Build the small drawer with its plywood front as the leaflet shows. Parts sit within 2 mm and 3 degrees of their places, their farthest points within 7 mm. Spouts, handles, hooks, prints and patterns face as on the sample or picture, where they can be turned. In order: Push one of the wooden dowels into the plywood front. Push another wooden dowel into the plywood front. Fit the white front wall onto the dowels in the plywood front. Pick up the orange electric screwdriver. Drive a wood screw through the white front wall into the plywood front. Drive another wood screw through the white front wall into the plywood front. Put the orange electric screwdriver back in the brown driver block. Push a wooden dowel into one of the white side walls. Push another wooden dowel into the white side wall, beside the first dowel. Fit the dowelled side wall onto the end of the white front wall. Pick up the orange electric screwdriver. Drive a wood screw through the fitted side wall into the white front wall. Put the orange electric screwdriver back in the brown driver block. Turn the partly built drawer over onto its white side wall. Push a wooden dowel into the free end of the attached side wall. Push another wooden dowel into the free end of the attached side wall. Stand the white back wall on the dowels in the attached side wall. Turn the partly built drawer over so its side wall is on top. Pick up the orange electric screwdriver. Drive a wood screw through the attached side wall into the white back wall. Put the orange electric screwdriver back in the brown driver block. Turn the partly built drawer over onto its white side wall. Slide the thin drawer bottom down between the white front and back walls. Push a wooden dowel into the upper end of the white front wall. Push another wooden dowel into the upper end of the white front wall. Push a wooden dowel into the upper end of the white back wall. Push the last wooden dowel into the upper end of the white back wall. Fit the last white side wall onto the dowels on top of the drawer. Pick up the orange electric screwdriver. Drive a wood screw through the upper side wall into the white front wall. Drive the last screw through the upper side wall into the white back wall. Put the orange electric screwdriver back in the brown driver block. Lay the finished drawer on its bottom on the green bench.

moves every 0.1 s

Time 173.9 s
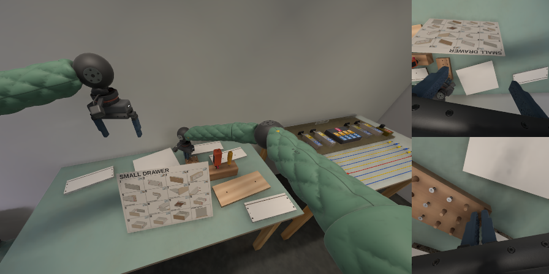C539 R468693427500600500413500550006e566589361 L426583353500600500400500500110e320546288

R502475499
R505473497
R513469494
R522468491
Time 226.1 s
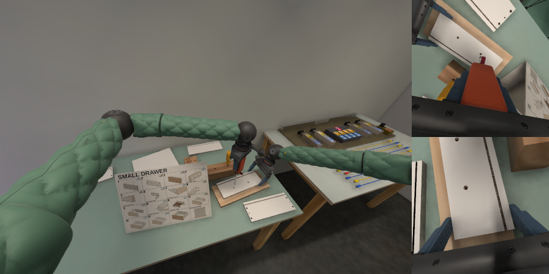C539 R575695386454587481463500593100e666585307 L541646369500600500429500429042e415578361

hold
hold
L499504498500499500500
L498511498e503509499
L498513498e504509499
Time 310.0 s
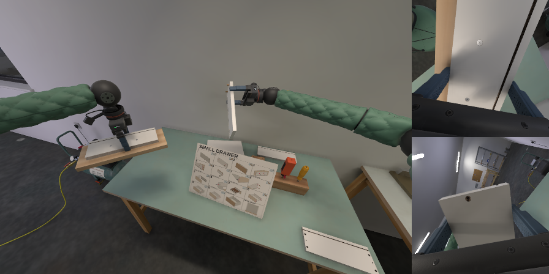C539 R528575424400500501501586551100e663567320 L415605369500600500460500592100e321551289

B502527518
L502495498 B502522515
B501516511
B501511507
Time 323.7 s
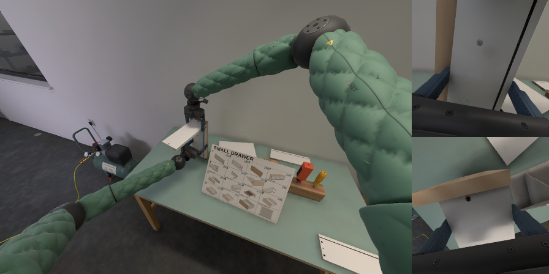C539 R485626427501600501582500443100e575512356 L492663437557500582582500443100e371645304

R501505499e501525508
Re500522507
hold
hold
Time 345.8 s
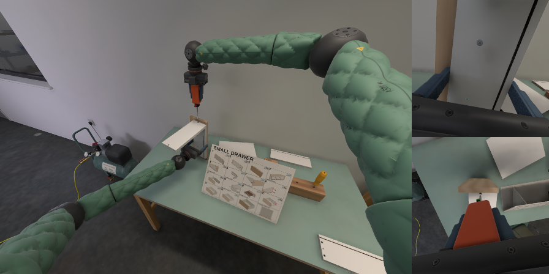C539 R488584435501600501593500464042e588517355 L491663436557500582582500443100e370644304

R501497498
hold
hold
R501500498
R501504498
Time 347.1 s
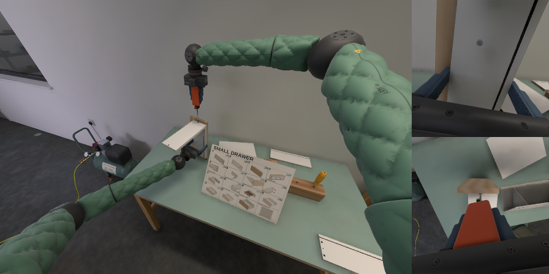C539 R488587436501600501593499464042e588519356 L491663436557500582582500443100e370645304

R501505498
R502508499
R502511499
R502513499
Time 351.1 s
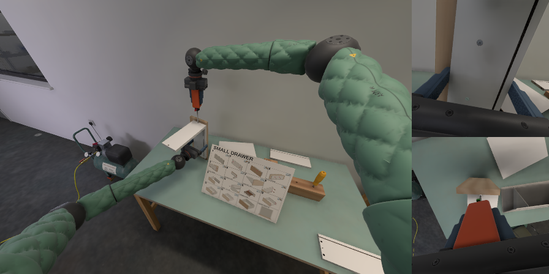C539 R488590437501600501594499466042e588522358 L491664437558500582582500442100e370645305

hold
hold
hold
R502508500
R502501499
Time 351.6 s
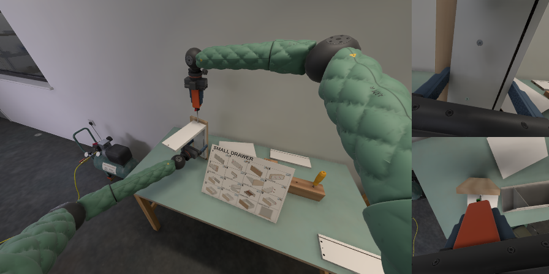C539 R488590437501600501594499466042e588521358 L492664437558501581581500442100e370645305

R502493499
R501488498
R501488497
hold
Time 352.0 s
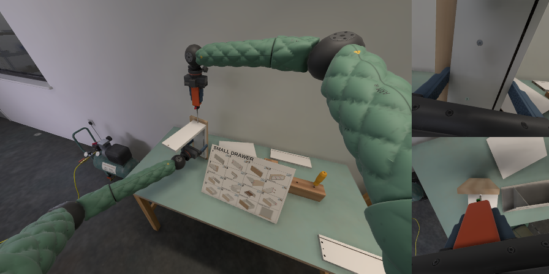C539 R488587435501600501593500464042e588519356 L491663436557500582582500443100e370644304

hold
hold
hold
R502491498
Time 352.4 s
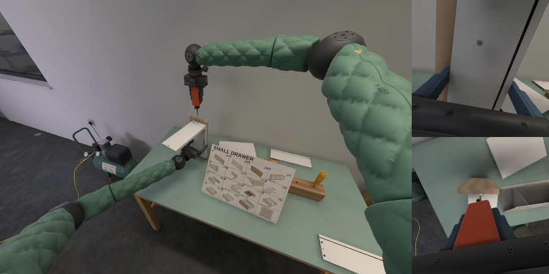C539 R488587435501600501593500464042e589519356 L492663436557500582582500443100e370644304

R505485495
R514486488
R524493479
R534497471
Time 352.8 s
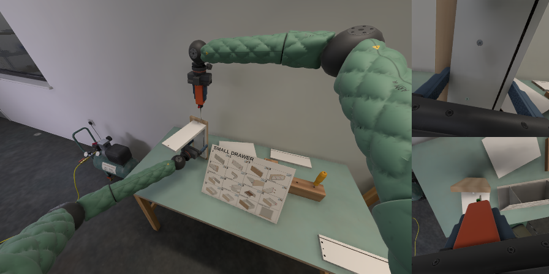C539 R495583429501600502593500464042e596516353 L492663436557500582582500443100e370644304

R541497465
R543497463
R544498461e542500483
R543498461e541501481
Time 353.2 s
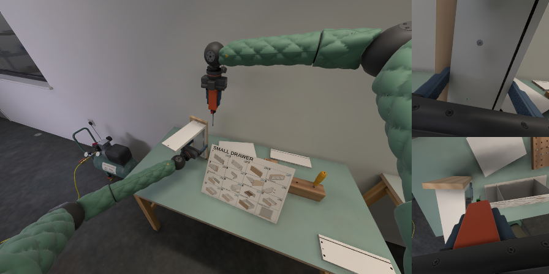C539 R512583414501600502593500464042e616514345 L491664436557500582582500443100e369644304

R543497462e541503480
R544499462e542505478
R543499463e539506477
R544499462e540507474
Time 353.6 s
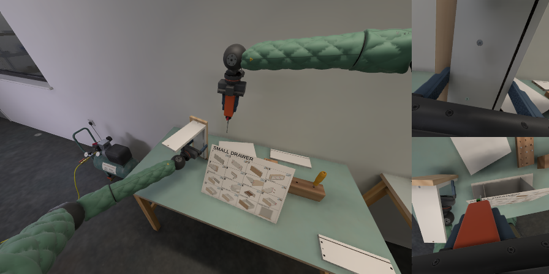C539 R528583401501600502593500464042e636514333 L491664436557500582582500443100e369644304

R543499463e538508474
R544501465e537510473
R545505468e537513471
R546510471e536517470
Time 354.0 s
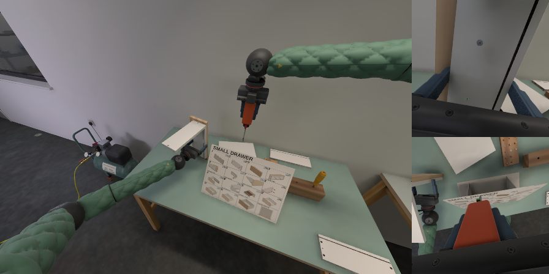C539 R549585386501600502593500464042e654517319 L491663437557500582582500443100e369644304

R546515476499500500500e534520471
R547521481e531522472
R546524486e527522474
R544527490e523524477
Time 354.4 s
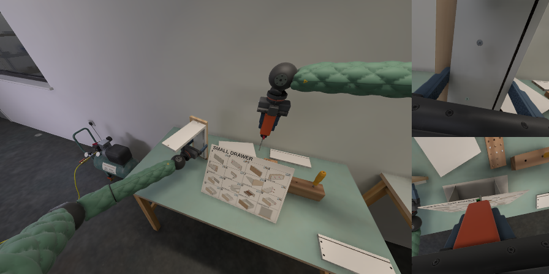C539 R569595379500600501593500464042e668525304 L491664437557501582582500443100e369644305

R543529493e521524478
R543530494e519523478
R543530494e517521478
R543529494500499500500e515519478
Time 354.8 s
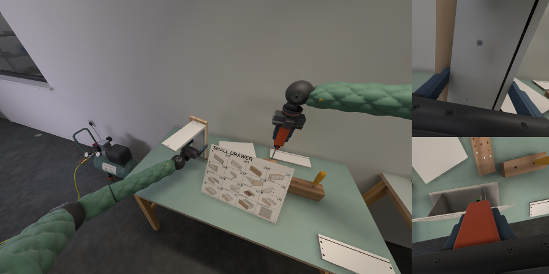C539 R587609377500600501593500464042e678535292 L491664437557501582582500443100e369645304

R544530494e514520478
R543530495e512519480
R544531494e510517481
R543529494e510515480
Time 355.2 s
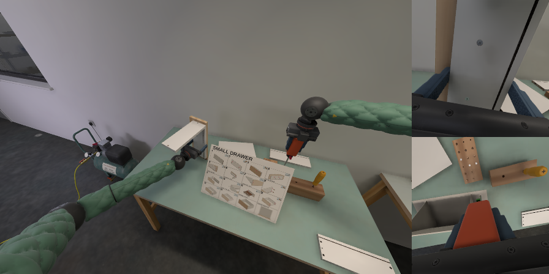C539 R606624375500600501594500465042e685543279 L490664437557501582582500443100e369645304

R543529494e508514482
R543529494
R542529495
R538526495
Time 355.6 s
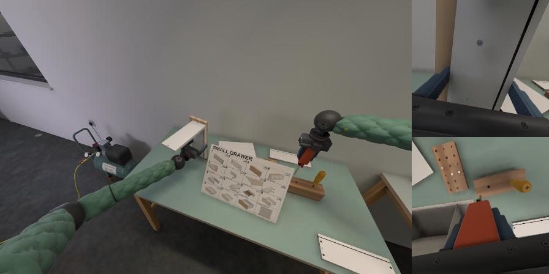C539 R625637373500600501594500465042e689550269 L490664437557500582582500443100e368645305

R531522496
R517518497
R506515498
R500507499
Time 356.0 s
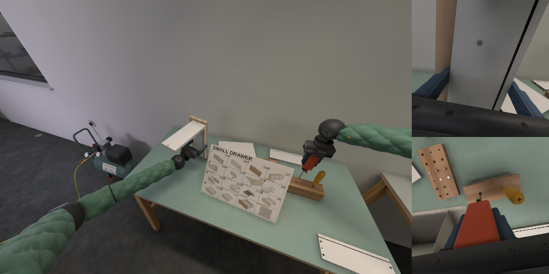C539 R631646373500600501594500465042e690553265 L490664437557501582582500443100e368645305

hold
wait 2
R499497498
hold
hold
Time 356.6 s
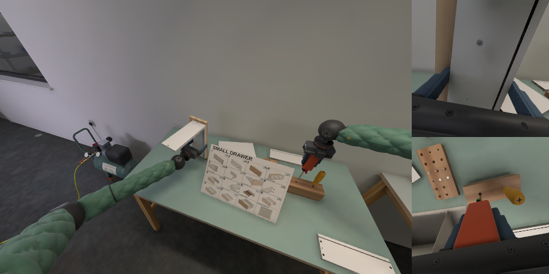C539 R632646373500600501594500465042e690553265 L490664437557500582582500443100e368645305

hold
R498497499
R497497500
hold
R498496499
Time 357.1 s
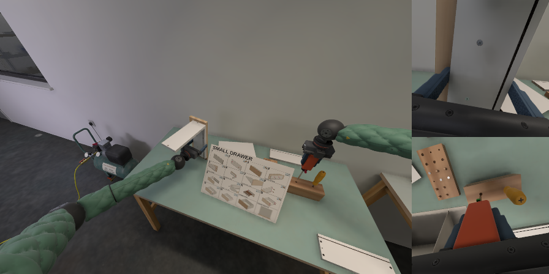C539 R631646373500600501594500465042e690553266 L490664437557500582582500443100e368645305

hold
hold
R499503498e496497512
R500508498499501500500
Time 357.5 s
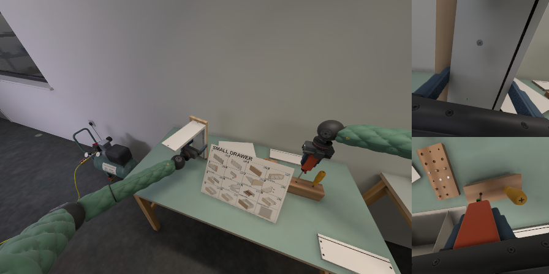C539 R631647373500600501594500465042e690552266 L490663437557500582582500443100e368645305

R500510499
R500510499500500500500
R499512498
R499514498
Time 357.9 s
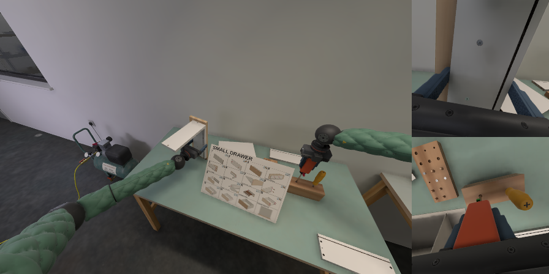C539 R631653373500600500593500464042e690553268 L490663437557500582582500443100e368645305

R499517499
R499520499
R499520499
R499518498e494502517
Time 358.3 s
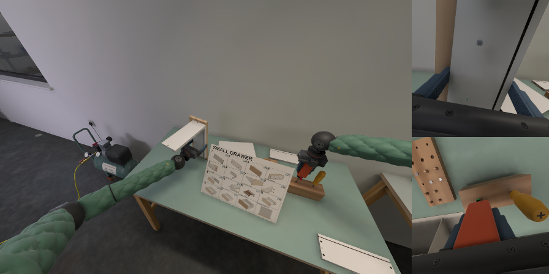C539 R631661373500600500593500464042e689555271 L490663437557500582582500443100e368645305

R499513498e495500515
R499507498
R499502498
R499500499500500500522
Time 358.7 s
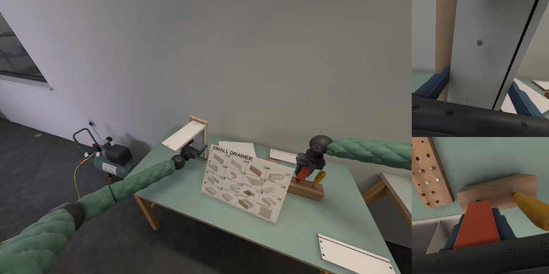C539 R631667373500600500593500464042e688555273 L490664437557500582582500443100e368645304

hold
hold
hold
hold
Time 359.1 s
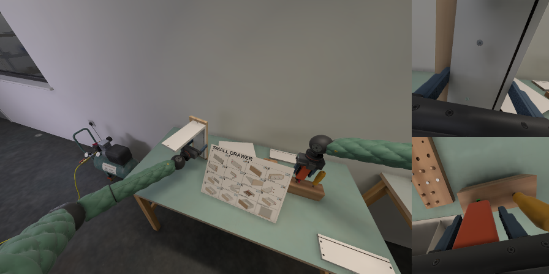C539 R631667373500600500593500464064e688555273 L490664437557500582582500443100e369645305

hold
hold
R499498498
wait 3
L499488499
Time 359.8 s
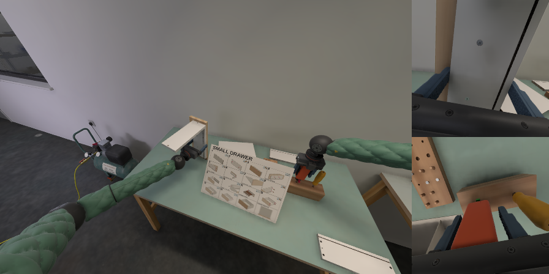C539 R631667373500600500593500464064e688555273 L490663437557501582582500443100e369645305

L499480499
L498476499500500498500
L497480498498500496500
L497483497495499491500
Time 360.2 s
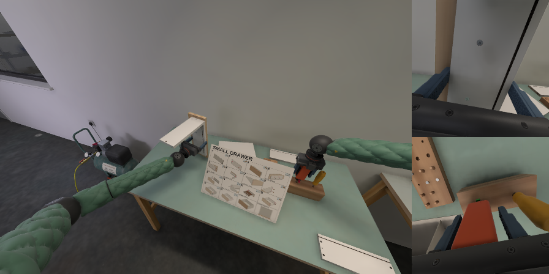C539 R631667373500600500593500464064e688555273 L490656437557500582582495443100e365640307

L497486498492499487500
L497490497491499485500
L496489498491498485500
L496490497491498485500
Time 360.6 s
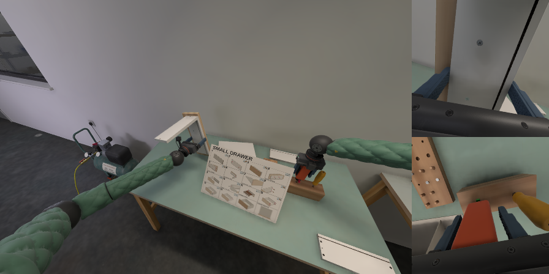C539 R631667373500600500593500464064e688555273 L489653436555500583579468447100e365642305

L495489498491498485500
L495490497491498485500
L495489497492498485500
L496490497492499485500
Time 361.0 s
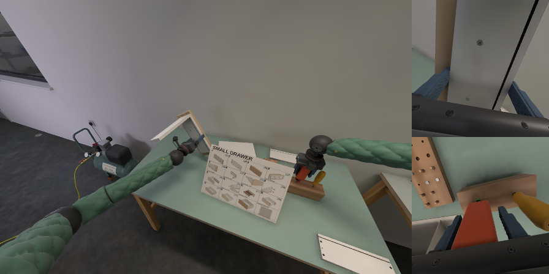C539 R631667373500600500593500464064e688555273 L487650436553499584570445455100e367646301

L495490498491499485500
L495490498492498485500
L496490497492498486500
L496491496492499485500
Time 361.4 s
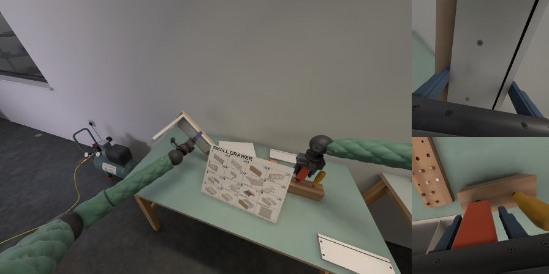C539 R631667373500600500593500464064e688555273 L486647435551498586552421467100e368650298

L495488498493499486500
L496491497492499486500
L496490497492499486500
L495491497493499485500
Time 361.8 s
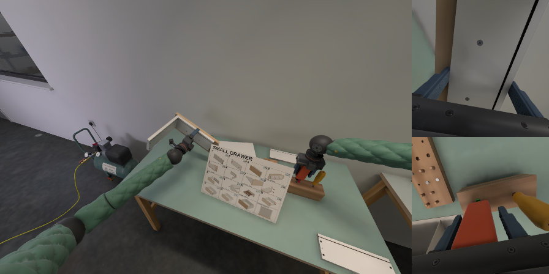C539 R631667373500600500593500464064e688555273 L484644435550497587531407479100e370654295

L495492497493499485500
L496492497493499485500
L496492497493499486500
L495494497493499486500
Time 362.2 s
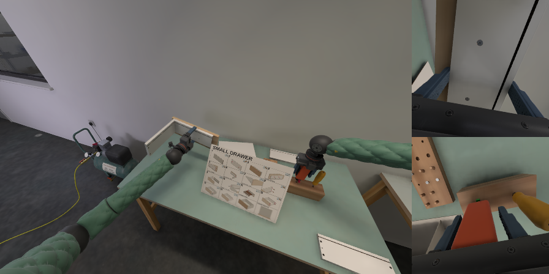C539 R631667373500600500593500464064e688555273 L482642434547496588507401491100e374659290

L495494497492499485500
L495495497493499485500
L495495498493499486500
L495496497494499486500
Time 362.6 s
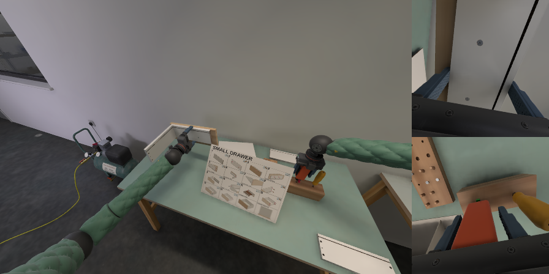C539 R631667373500600500593500464064e688555273 L480642433545495589482402504100e378664286

L496495497494500487500
L496498497494500486500
L495497498494499485500
L496499497493499484500
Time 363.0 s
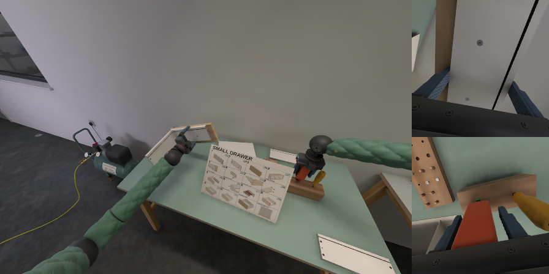C539 R631667373500600500593500464064e688555273 L479642433543494590459410514100e384669282

L495499496493500484500
L494499497494500485500
L494501497493500485500
L495501497493499485500
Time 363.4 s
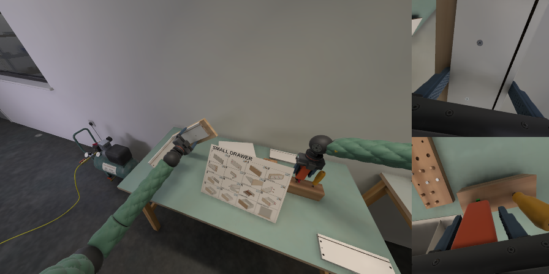C539 R631667373500600500593500464064e688555274 L477643432542494591441422522100e389673277

L495502497494499483500
L495502497494500484500
L495502497494500484500
L494503496494500484500
